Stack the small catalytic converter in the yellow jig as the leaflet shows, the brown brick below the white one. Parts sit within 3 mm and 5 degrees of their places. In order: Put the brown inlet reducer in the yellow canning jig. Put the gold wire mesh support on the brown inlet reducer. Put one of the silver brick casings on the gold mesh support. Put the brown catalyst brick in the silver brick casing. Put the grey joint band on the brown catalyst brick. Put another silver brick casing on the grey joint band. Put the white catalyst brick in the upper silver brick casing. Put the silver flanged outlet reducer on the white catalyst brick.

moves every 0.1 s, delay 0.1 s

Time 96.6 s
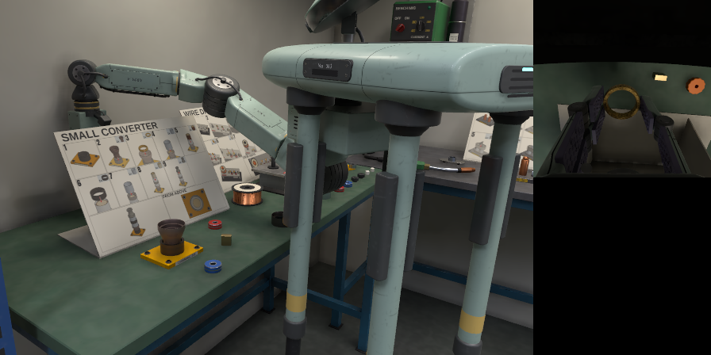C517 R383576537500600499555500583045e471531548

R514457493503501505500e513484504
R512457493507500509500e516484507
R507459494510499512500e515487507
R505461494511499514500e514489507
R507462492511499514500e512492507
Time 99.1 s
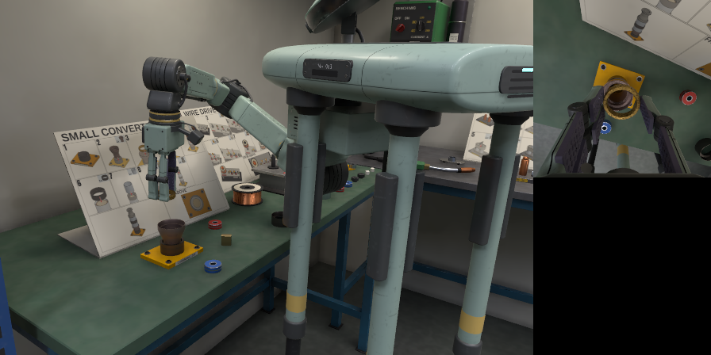C517 R450581472498600502525498597045e474538556

R503516497
R501505499499500499500
hold
hold
R501506501
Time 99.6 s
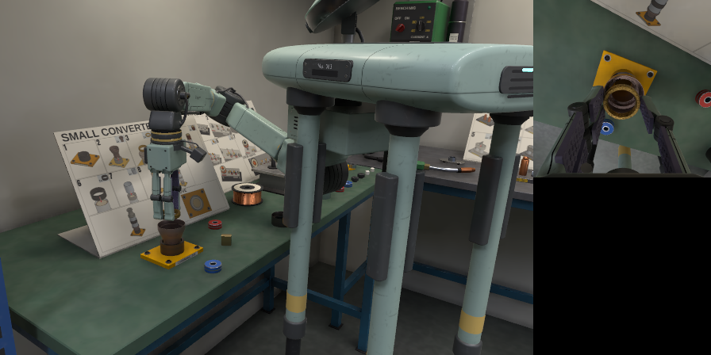C517 R451586471500600500524500597045e473541557

R501512502
R501514502
R501510501
R500506500
hold
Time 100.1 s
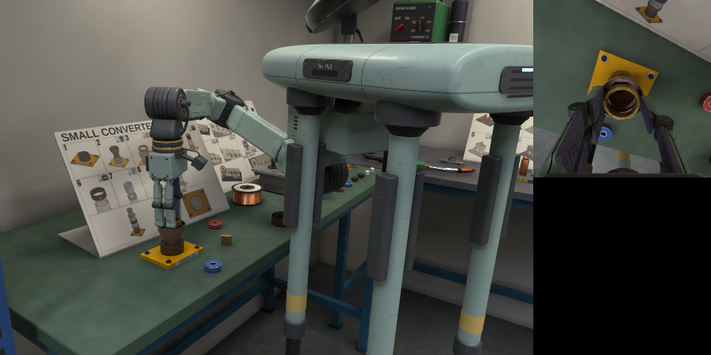C517 R452592471500600500523500597045e473543558

hold
hold
R501500500500500500514
hold
R500500500
hold
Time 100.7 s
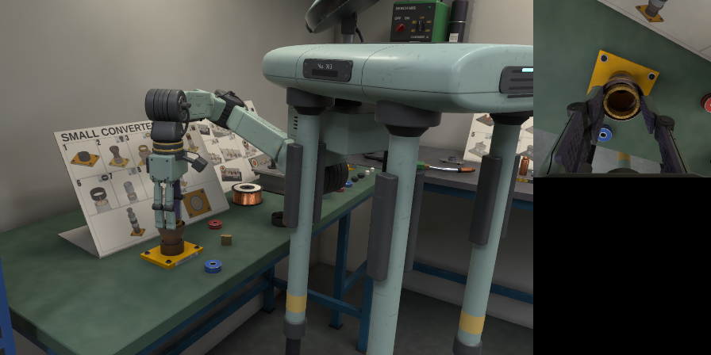C517 R452592471500600500523500597052e473543558

hold
hold
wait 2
R501489504500502500500
R503478511500504500515
R508479527500506500500
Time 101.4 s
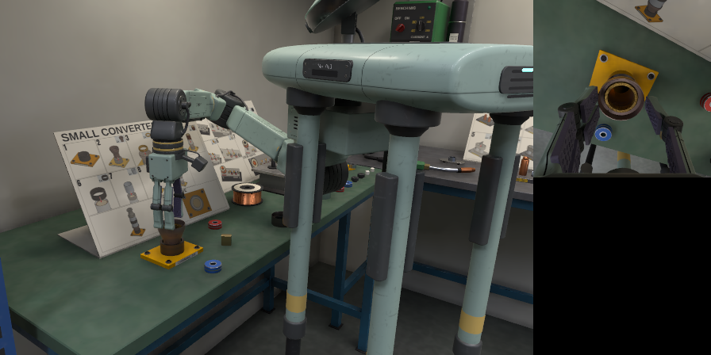C517 R452589472500600500525500597059e475541560

R511487543500508500500
R513494550500510500500
R514499551500510500500
R515502553501510499500e551507536
R515503553501510499500e558500531
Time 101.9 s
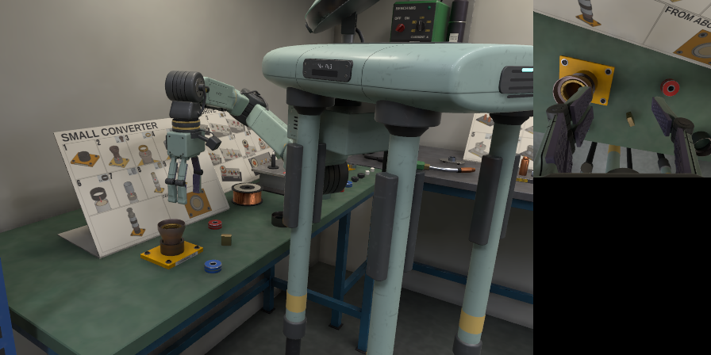C517 R460584496499600499541501591074e498545578

R515503552501511499500e564495526
R516503551500511499500e567497521
R518503550500510500500e564504516
R521504550501510500500e567501510
R523504548501510500500e567501504
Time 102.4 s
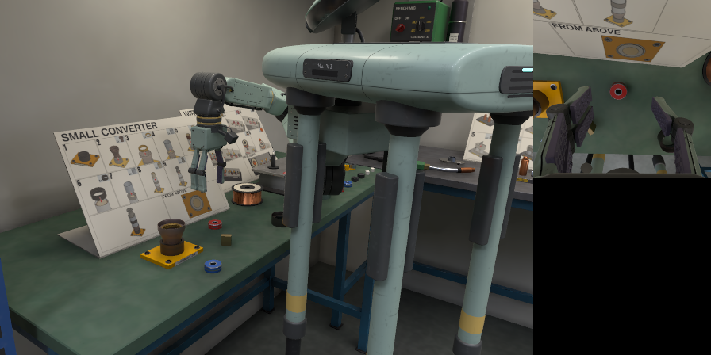C517 R470585523499600499557501582074e535545587

R526504546501510499500e568497497
R529504544501510499500e568500493
R532503542501510500500e568498485
R536504540500510500500e568503481
R538503537500510499500e564498474
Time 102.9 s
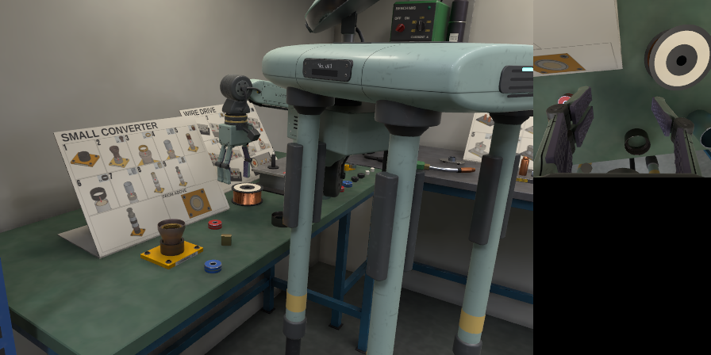C517 R487587546499600500572501570074e572546580

R540504534501510499500e560500470
R543503533501510499500e559498463
R544503530500510500500e554504462
R545503527500510500500e548504459
R546504525501510499500e543501456
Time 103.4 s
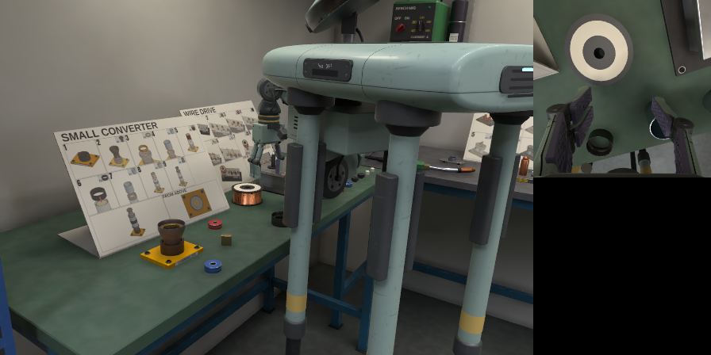C517 R510589562499600499583501555074e601548559

R548503525501511499500e539498452
R547503524500510499500e532496453
R547504524500510499500e527501457
R546505524501510499500e521496458
R544505523501510499500e517497463
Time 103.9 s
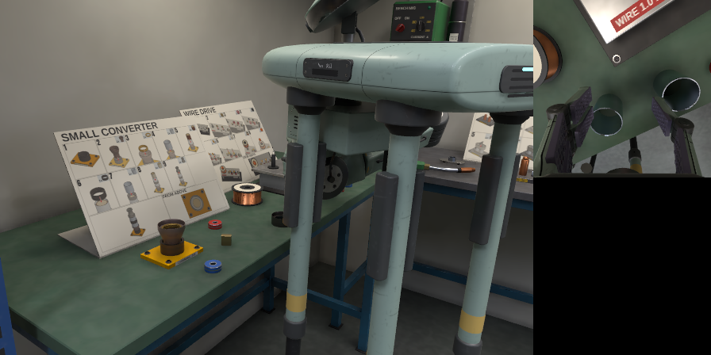C517 R536592574499600499592501538074e617548533

R536506518500508499500e511501475
R524507513500505500500
R511504507
R504501502501501499500
R500500500
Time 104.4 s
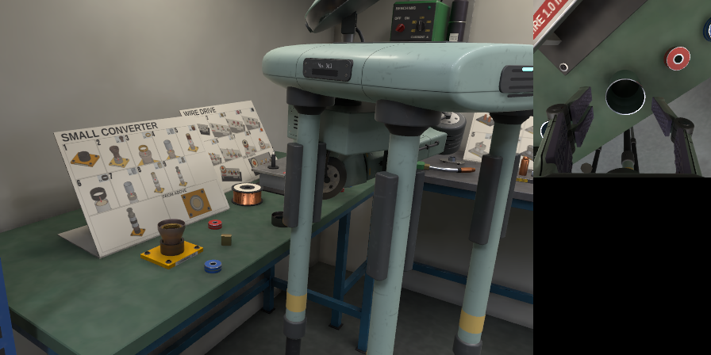C517 R550594580499600499596501529074e620550525

hold
hold
hold
R501507500
R502514501
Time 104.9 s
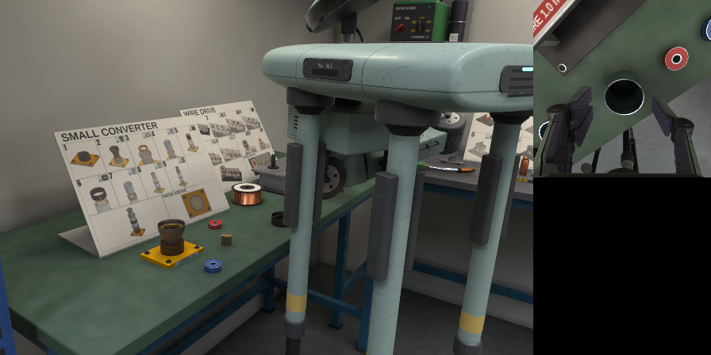C517 R550595580500600500596500528074e620550525

R502515501
R501512500
R500507500
hold
hold
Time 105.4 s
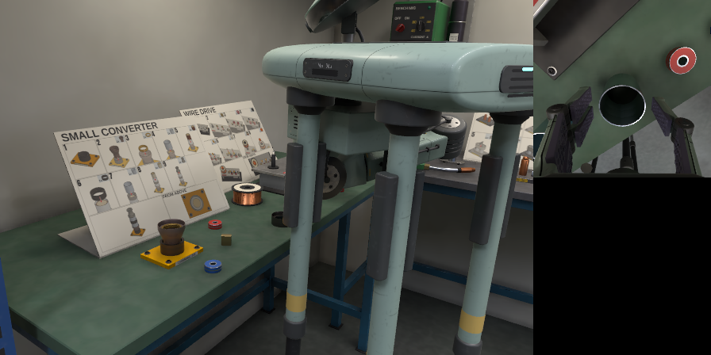C517 R551600581500600500596500528074e621553525

R500499500500500500471
hold
R500500500
hold
hold
hold
